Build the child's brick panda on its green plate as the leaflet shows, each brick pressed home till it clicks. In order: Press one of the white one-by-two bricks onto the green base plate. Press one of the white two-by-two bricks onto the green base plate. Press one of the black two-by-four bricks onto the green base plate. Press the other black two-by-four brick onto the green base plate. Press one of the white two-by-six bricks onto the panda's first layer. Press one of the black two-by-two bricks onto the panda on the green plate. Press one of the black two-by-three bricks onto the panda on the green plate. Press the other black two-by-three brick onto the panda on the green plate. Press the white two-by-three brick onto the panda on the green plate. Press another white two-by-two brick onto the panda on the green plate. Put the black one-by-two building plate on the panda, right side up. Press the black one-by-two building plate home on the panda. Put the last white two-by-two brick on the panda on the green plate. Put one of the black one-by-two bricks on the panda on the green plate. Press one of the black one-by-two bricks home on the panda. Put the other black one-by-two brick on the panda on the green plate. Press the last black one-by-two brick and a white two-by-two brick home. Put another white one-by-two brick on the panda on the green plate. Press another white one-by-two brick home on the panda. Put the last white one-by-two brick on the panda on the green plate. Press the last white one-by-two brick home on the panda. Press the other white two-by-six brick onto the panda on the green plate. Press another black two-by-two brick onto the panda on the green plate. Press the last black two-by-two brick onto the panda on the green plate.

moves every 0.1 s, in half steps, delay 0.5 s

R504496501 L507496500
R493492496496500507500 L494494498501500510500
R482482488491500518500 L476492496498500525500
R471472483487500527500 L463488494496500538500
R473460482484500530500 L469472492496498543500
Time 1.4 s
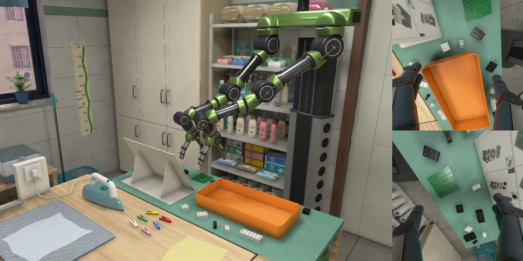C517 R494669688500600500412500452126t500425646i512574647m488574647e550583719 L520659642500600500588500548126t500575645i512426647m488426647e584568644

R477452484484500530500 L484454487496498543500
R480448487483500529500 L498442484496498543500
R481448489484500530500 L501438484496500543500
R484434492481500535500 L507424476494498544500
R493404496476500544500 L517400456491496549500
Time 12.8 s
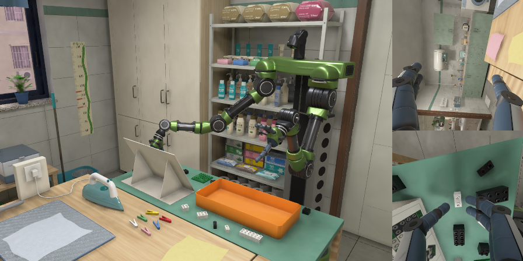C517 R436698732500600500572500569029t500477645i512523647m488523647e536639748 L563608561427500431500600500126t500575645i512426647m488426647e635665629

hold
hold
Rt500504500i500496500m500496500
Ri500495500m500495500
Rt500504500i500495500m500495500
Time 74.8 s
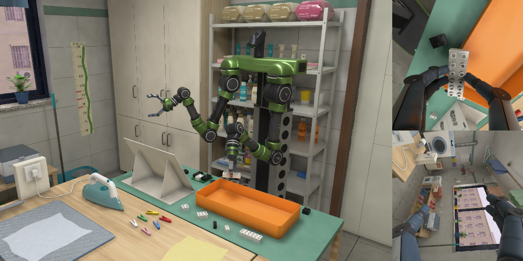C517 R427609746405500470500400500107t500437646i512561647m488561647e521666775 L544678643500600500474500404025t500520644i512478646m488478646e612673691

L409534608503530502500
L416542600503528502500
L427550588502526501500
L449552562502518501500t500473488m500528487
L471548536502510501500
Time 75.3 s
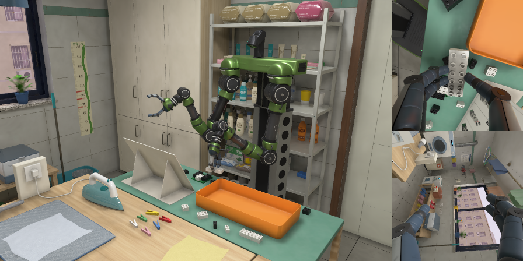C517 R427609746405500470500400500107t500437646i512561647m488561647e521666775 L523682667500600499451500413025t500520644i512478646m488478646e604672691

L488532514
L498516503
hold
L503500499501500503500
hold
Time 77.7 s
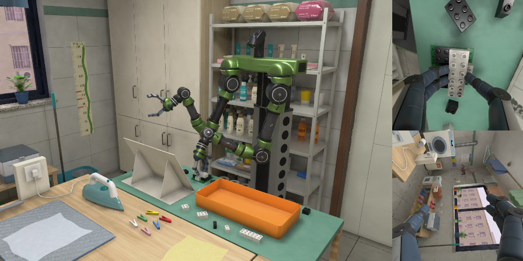C517 R427609746405500470500400500107t500437646i512561647m488561647e521666775 L505697687502600502434503425025t500520644i512478646m488479646e596671693

L503540499
L506540502497500501500
L505538503494500501500
hold
L505536503499500497500
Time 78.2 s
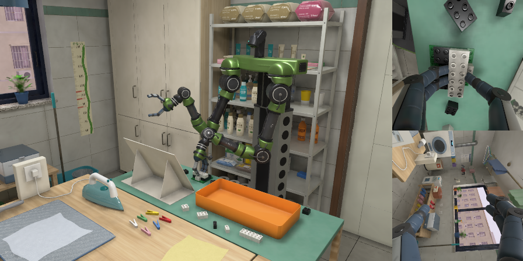C517 R427609746405500470500400500107t500437646i512561647m488561647e522665775 L505698687501600502434503425025t500520644i512478645m488478645e597671693

L504536501504500493500t500472487m500527490
L504536501509500489500
L504536501509500489500
hold
L507526504499500497500
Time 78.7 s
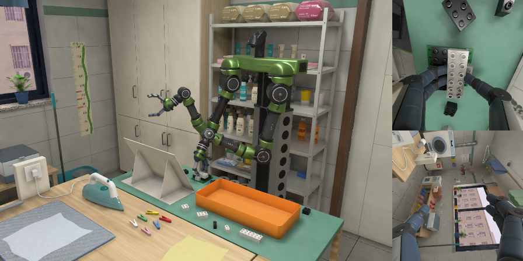C517 R427609746405500470500400500107t500437646i512561647m488561647e522666775 L505699687499600500434499425024t500518642i512477645m488477646e598671693

L507518504497500501500
L507510504
L507504504
L507504504
L505504503
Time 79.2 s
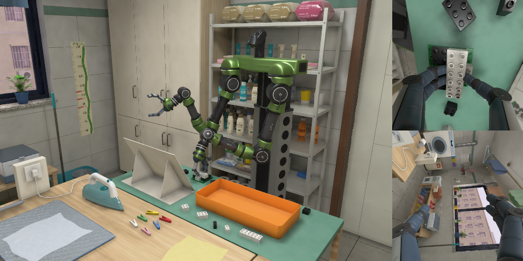C517 R427609746405500470500400500107t500437646i512561647m488561647e522666775 L505699687502600504434505425024t500517642i512476646m488476646e596671693

hold
hold
hold
L504502501t500478490i500520493m500521493
L504498501t500492497i500507498m500507498
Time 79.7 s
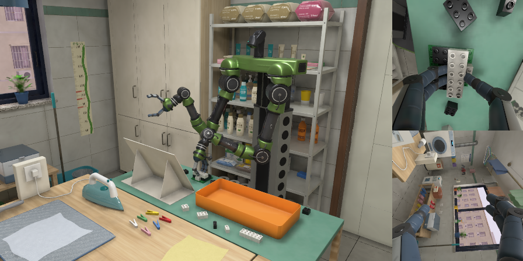C517 R426609746405500470500400500107t500437646i512561647m488561647e521666775 L505699687502600503434503425025t500518643i512476646m488477646e597671693

Lt500501500i500499500m500499500
Lt500502500i500498500m500498500
L502498501t500503500i500497500m500497500
L502494501t500504500i500496500m500497500
L502472501t500516502i500488500m500489500
L494450508500504500500t500522502i500484500m500483500
L463448538499512502500i500486500
L428466572498524503500t500511501
L402492596496532502500
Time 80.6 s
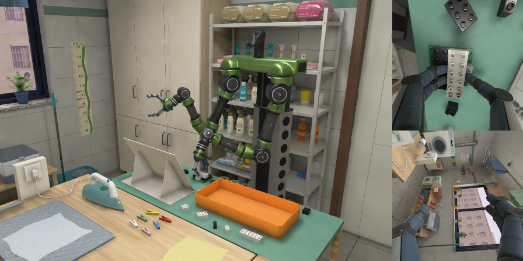C517 R426609746405500470500400500107t500437646i512561647m488561647e521666775 L505698687502600503434504425030t500521643i512474646m488474646e597671693

L397512604498534503500
L417532584498526503500
L444544559499518504500
L473536530
hold
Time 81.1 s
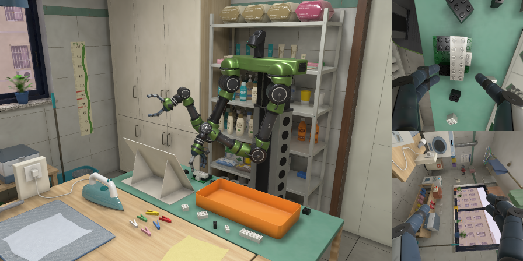C517 R427609746405500470500400500107t500437646i512561647m488561647e521665775 L499691693502600502429503430068t500543645i512458646m488458647e589670695

hold
hold
hold
L503516499500502500500t500496500i500504500m500504500
L503530502500504500500t500488500i500512500m500512500
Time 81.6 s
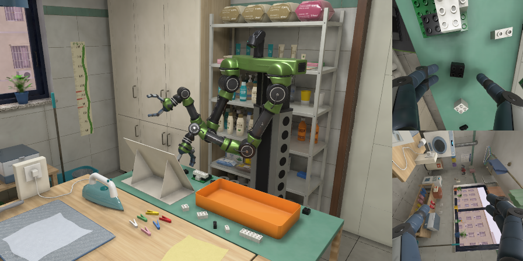C517 R426609746405500470500400500107t500437646i512561647m488561647e521666775 L482697710500600499417500444071t500545646i512457646m488456646e577665701

L503536502t500488500i500512500m500512500
L503530502t500488500i500512500m500512500
L503518499t500488500i500512500m500512500
Lt500488500i500512500m500512500
Lt500488500i500512500m500512500
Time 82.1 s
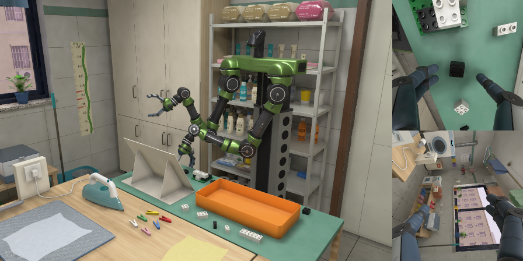C517 R426609746405500470500400500107t500437646i512561647m488561647e521666775 L482699710500600500417500445068t500543646i512458646m488458646e578665701

L503500499t500496499i500503500m500503500
Lt500486495i500510497m500510497
Lt500474487i500519492m500519492
Lt500469483i500525489m500525489
L503494499t500470484
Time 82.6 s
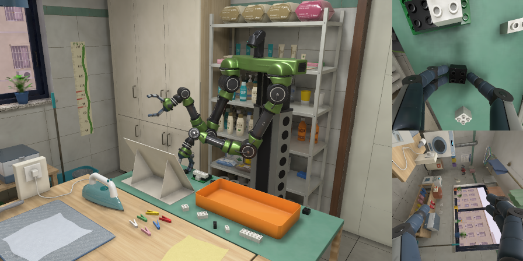C517 R426609746405500470500400500107t500437646i512561647m488561647e521666775 L482704710500600500416500446031t500524646i512476647m488476647e579666701

L505474496i500527489m500527489
L511450491500498500500t500471486
L529430471502490501500
L552422451502482501500
L574430429502474501500
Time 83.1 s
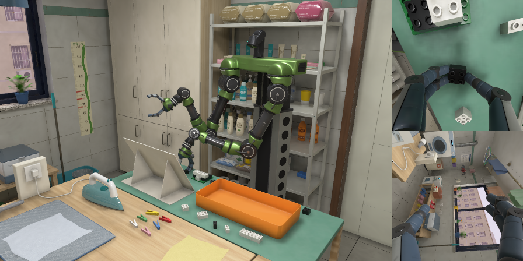C517 R426609746405500470500400500107t500437646i512561647m488561647e521666775 L482704710500600500416500445025t500520644i512478646m488478646e579666700

L586444418500470500500
L590468416500470500500
L583490423500472500500
L559514443500480500500
L537526467
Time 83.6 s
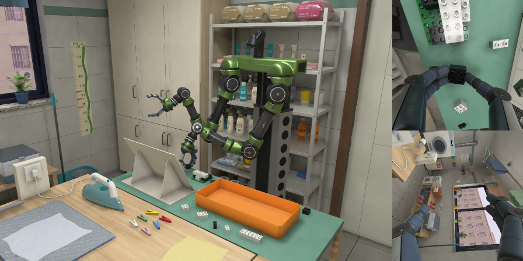C517 R426609746405500470500400500107t500437646i512561647m488561647e521666775 L488692704499600501420500440025t500520644i512478646m488478646e581667699

L517522485499496497500
hold
hold
hold
hold
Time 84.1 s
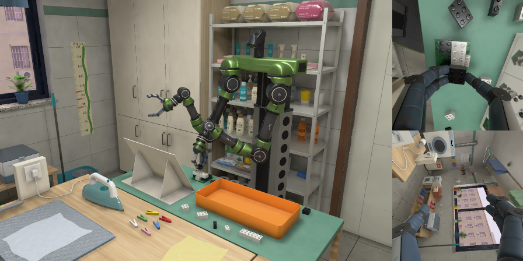C517 R427609746405500470500400500107t500437646i512561647m488561647e522666775 L504688689498600501434500425025t500520644i512478646m488478646e593671694

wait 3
Lt500472487i500528488m500527488
hold
L501500498503500499500
L501502498508500496500
L499504497510500492500
L501506498
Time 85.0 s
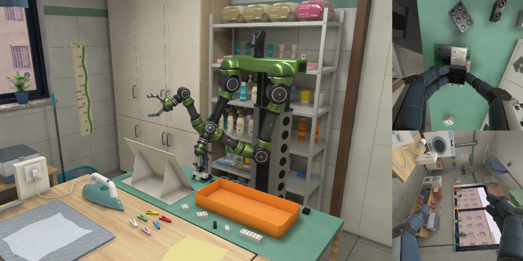C517 R426609746405500470500400500107t500437646i512561647m488561647e521666775 L506690688499600501434500425025t500520644i512478646m488478646e596671694

L500508500
L503510499
L503512499
L503514499
L503516499
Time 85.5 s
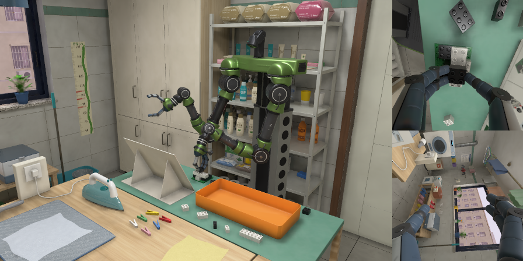C517 R427609746405500470500400500107t500437646i512561647m488561647e521666775 L505691687502600504434504425025t500520644i512478646m488478646e594671693

L503522499
L503522499
L503520499
L503516499t500470485i500526490m500526490
L503510499
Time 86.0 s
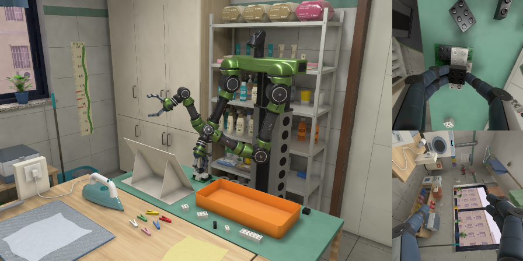C517 R427609746405500470500400500107t500437646i512561647m488561647e522665775 L505693687503600506434506425025t500520644i512478646m488478646e594671693

L503508499
hold
hold
L503504499t500476489i500521492m500522492
L503500499t500490497i500508498m500509498
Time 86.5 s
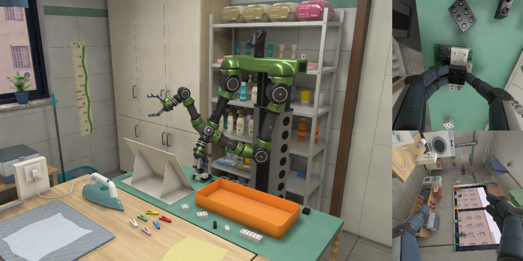C517 R427609746405500470500400500107t500437646i512561647m488561647e522665775 L505694687502600506434506425025t500520644i512478646m488478646e595671693

Lt500501500i500499500m500499500
Lt500502500i500498500m500498500
L504500501t500503500i500498500m500497500
L504496501t500504500i500497500m500497500
L503474499t500513501i500489500m500490500
L508452496500496500500t500521501i500482500m500482500
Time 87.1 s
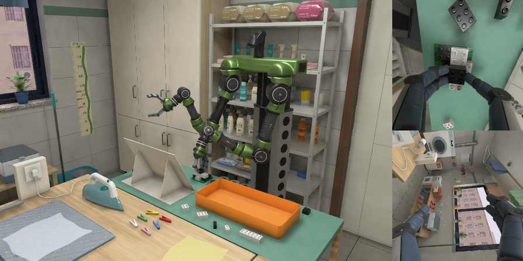C517 R427609746405500470500400500107t500437646i512561647m488561647e521666775 L505693687503600506434506425025t500520644i512477646m488477646e594671693

L540440476498482499500t500527501i500476500m500476500
L579446454498466499500
L612468433496452499500
L629486422494444498500t500504500
L638498416494440498500
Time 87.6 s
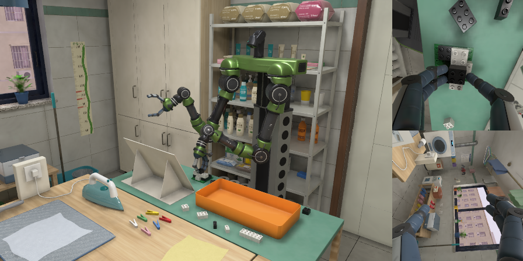C517 R426609746405500470500400500107t500437646i512561647m488561647e521666775 L506692687503600506434506425037t500526644i512472646m488472647e594671693

L639504417494440498500
L639508417496440499500
L637514418496440499500
L630530421496442499500
L619550430494448498500
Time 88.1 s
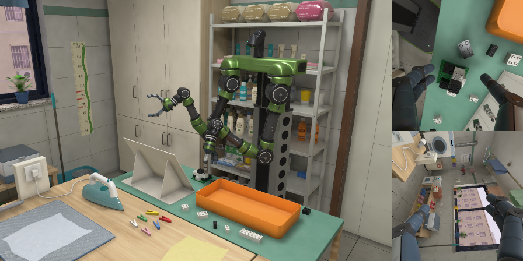C517 R426609746405500470500400500107t500437646i512561647m488561647e521666775 L522683677501600504456504410086t500552645i512449647m488449647e602672692

L584568453496464499500
L548572475497480498500
L519552489498492499500
hold
hold
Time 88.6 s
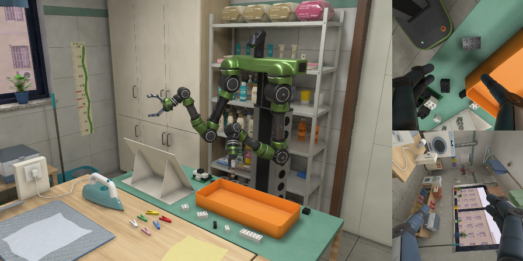C517 R427609746405500470500400500107t500437646i512561647m488561647e521666775 L552685659499600502500502400087t500553645i512449646m488448647e624672695

hold
hold
L502516501t500491500i500509500m500508500
L502530501498500499500t500488500i500512500m500512500
L502538501t500488500i500512500
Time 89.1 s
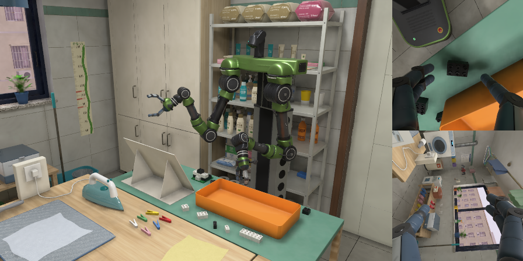C517 R427609746405500470500400500107t500437646i512561647m488561647e521665775 L563697652500600501517501401087t500553645i512449646m488448647e635670701

L502532501t500488500i500512500m500512500
L502520501t500488500i500512500m500512500
Lt500488500i500512500m500512500
Lt500489500i500511500m500512500
Lt500492498i500506499m500507499
Lt500480494i500515496m500515496
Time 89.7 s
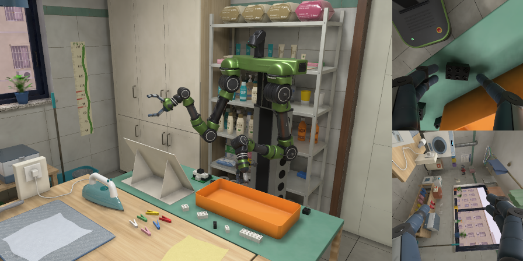C517 R427609746405500470500400500107t500437646i512561647m488561647e521666775 L563702652501600500517500401067t500543645i512458646m488458647e636670701

Lt500469487i500524492m500524492
Lt500468486i500526491m500525491
L502494501499500502500t500467486i500528491m500528491
L507468504496500507500i500528490m500528490
L513442509489500512500
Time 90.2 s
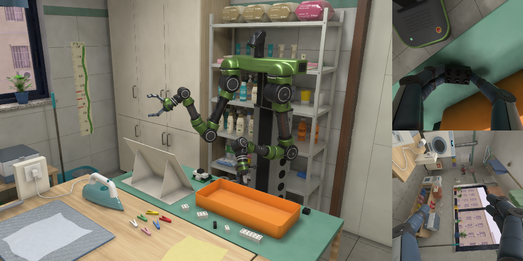C517 R427609746405500470500400500107t500437646i512561647m488561647e521665775 L563704652500600500517500401044t500531646i512470647m488470647e637670701

L529440522474500531500
L541454532459500550500
L549468538454500558500
L544472534462502549500
L537478527473502537500
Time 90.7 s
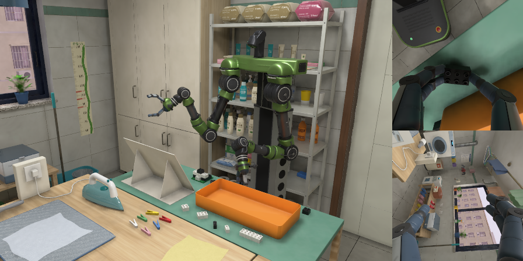C517 R427609746405500470500400500107t500437646i512561647m488561647e521666775 L563703652499600499517499401041t500528644i512470647m488470647e638669702

L532484524478502529500
L527486521482500524500
L518490512487500516500
hold
hold
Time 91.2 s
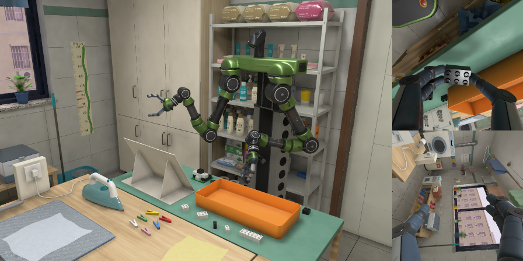C517 R427608746405499470501400500107t500437646i512561647m488561647e522666775 L571692658469591473521479405041t500528644i512470647m488470647e670655696

L502498504
hold
hold
hold
hold
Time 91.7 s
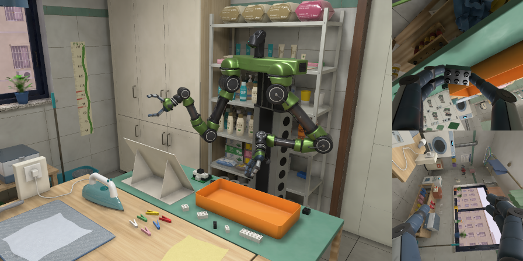C517 R427609745405500470500400500107t500437646i512561647m488561647e521665775 L575689661454581463524471408041t500528644i512470647m488470647e676645668

L501500503
hold
hold
hold
B500500498
B500501487
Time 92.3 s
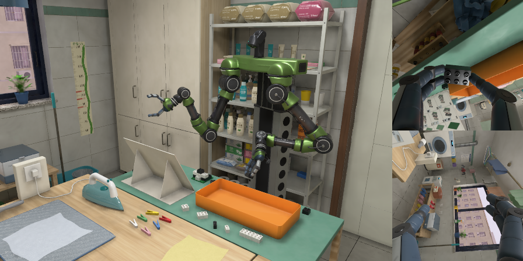C517 R427609745405500470500400500107t500437646i512561647m488561647e521665775 L575689662455581462525471408041t500528644i512470647m488470647e676645667

B500502471
B501503455
B501503443
B501504437
B501504438
B500503445
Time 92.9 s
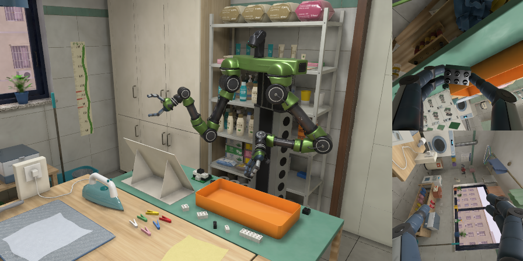C517 R427609748404500472500400500107t500437646i512561647m488561647e522665776 L574689662454581463523471407041t500528644i512470647m488470647e675646666

B500502457
B500502472
hold
hold
Lt500469488i500529490
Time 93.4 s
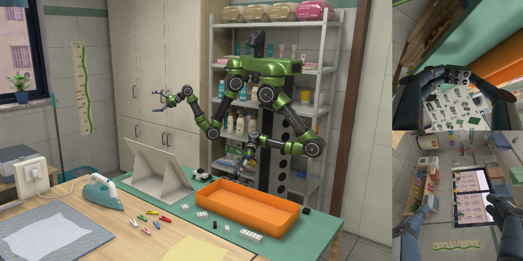C517 R431609783400500492500400500107t500437646i512561647m488561647e530665791 L557689668448581474503471404041t500528644i512470647m488470647e656646651

hold
hold
L477494509494508501500
L452488518489518498500
L418480529489532488500
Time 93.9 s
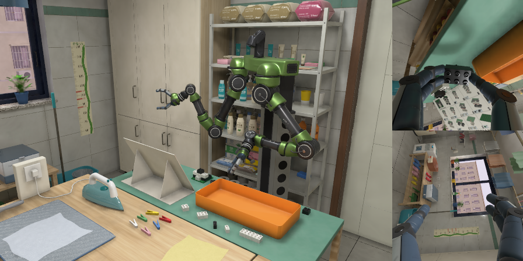C517 R435609797400500501500400500107t500437646i512561647m488561647e534666796 L550689672445581478495471404041t500528644i512470647m488470647e648646646

L395474535489542476500
L387470535495544461500
L391468530499544447500
L398472526504542436500
L408480523508540426500
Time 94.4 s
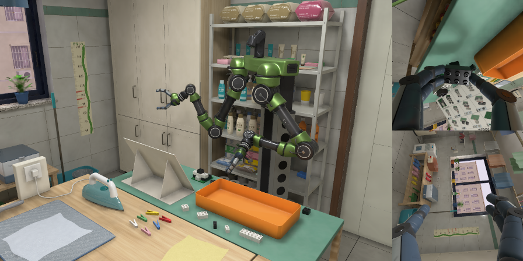C517 R435609797400500501500400500107t500437646i512561647m488561647e534665796 L545688674445581479488468406041t500528644i512470647m488470647e647648650

L427494519508534433500
L451510513507524454500
L476518508506514477500
hold
L500506500501502498500
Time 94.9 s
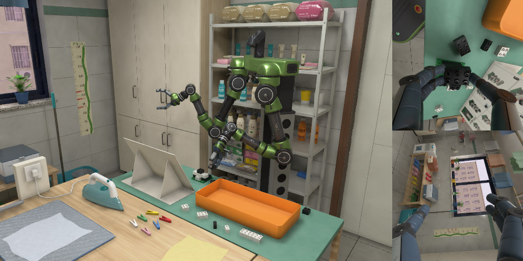C517 R435609798400500501500400500107t500437646i512561647m488561647e534665796 L522684681474596493449480416041t500528644i512470647m488470647e627668681

hold
L500500500
hold
hold
hold
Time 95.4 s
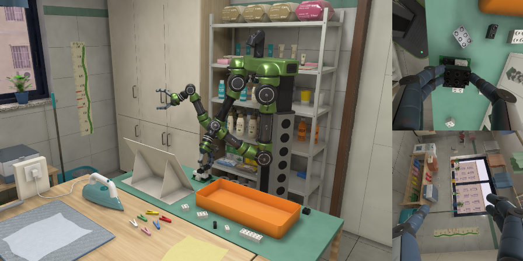C517 R435609798400500501500400500107t500437646i512561647m488561647e534666796 L513686684500600499435499424041t500528644i512470647m488470647e599673688

hold
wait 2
L501500498504500501500
L502504497507500500500
L502518497
L501534498
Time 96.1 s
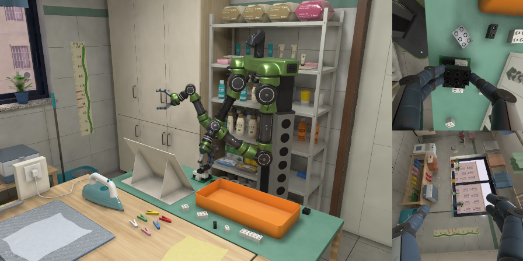C517 R435609798400500501500400500107t500437646i512561647m488561647e534666796 L513686684500600499434499425041t500528644i512470647m488470647e599673688

L500534500
L500522500
L502512501
L502510501
L502512501
L503516499
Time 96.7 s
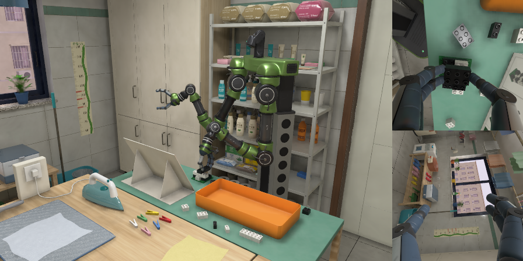C517 R435609798400500501500400500107t500437646i512561647m488561647e534666796 L513689683501600502434502425041t500528644i512470647m488470647e600673688

L503520499
L501522498501500498500
L501520498
L503518499t500468486i500527491m500527491
L503512499
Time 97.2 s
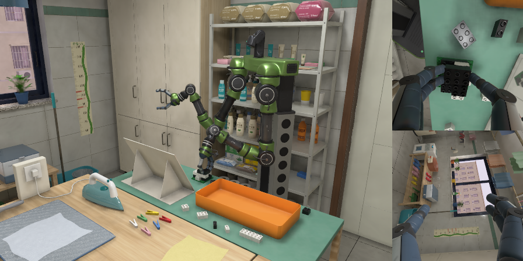C517 R435609798400500501500400500107t500437646i512561647m488561647e534665796 L513693684501600502434502425041t500528644i512470646m488470647e602673688

L503508499
hold
hold
hold
L503504499t500483495i500515497m500515497
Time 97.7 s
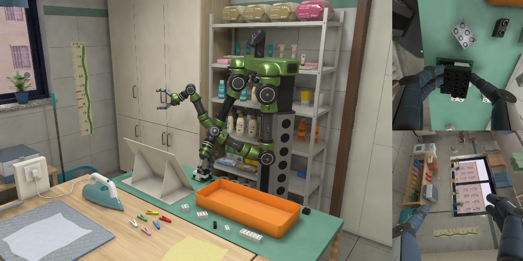C517 R435609798400500501500400500107t500437646i512561647m488561647e534665796 L513694684500600502434502425041t500528644i512470646m488470646e602673688

L503500499t500499500i500501500m500501500
Lt500501500i500499500m500499500
L503500499t500502500i500497500m500497500
Lt500503500i500497500m500497500
L503494499t500508500i500492500m500493500
L498474499t500519501i500485500m500485500
L496446499499500502500t500520501i500483500m500483500
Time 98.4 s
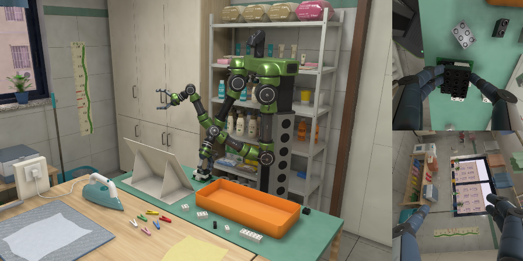C517 R435609798400500501500400500107t500437646i512561647m488561647e534666796 L513693684501600502434502425043t500529644i512469646m488469647e602673688

L494408498498500503500i500487500
L494382501502496508500
L481388514519474522500m500497500
L466414525538448537500
L450442529553428547500
L438458524559418552500
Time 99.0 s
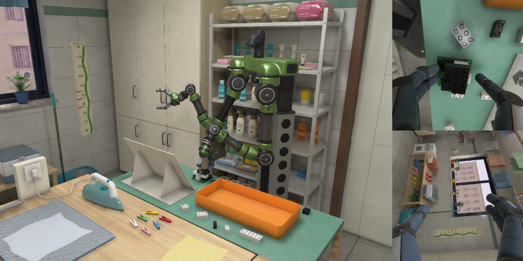C517 R435609798400500501500400500107t500437646i512561647m488561647e534666796 L513690683501600502434502425074t500546645i512455647m488455647e600673688

L433462513562414551500
L434464502564412552500
L440462486565412551500
L446460473566412549500
L453460459567412547500
